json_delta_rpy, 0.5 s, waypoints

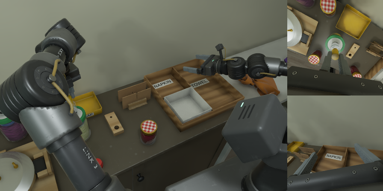R 665 -269 190, 83 44 -34, 47 -88 0, 110. L 604 313 250, 1 0 -100, 31 -95 0, 21. Base. Camera -11 300 855, 62 -29 -73, -40 -92 3

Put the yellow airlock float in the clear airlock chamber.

{"right": {"position": {"x": -0.3, "y": 0.2, "z": 0.3}}, "left": {"position": {"x": 0.2, "y": 0.8, "z": -29.3}, "rotation": {"roll": -0.1, "pitch": 0.1, "yaw": 0.0}, "grip": 0.10}, "base": {"forward": 0.1, "left": 0.0, "turn_left": 0.0}}
